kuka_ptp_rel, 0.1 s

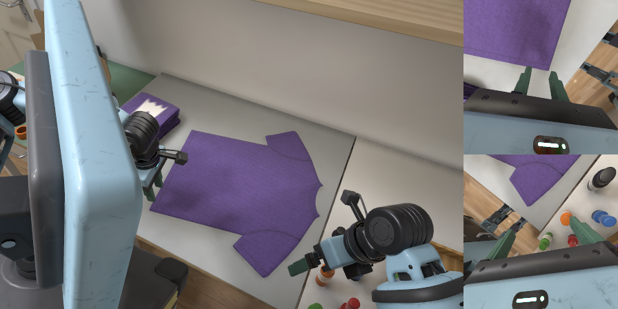R joints 91 86 -38 121 118 -98 -1, 366 -364 133, -1 37 -93, 66 -70 -28, 110. L joints 139 25 -99 113 -74 82 2, 425 65 68, 0 0 -100, -99 -12 0, 36. Torso joints 369. Base. Camera 55 -296 743, 62 25 -74, 39 -92 2

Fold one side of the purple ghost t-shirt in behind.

R: PTP_REL {A1 5.44, A2 -2.17, A3 -5.63, A4 0.55, A5 -0.35, A6 0.30, A7 -2.12}
L: PTP_REL {A1 0.14, A2 0.00, A3 0.08, A4 0.08, A5 0.08, A6 0.06, A7 0.09}
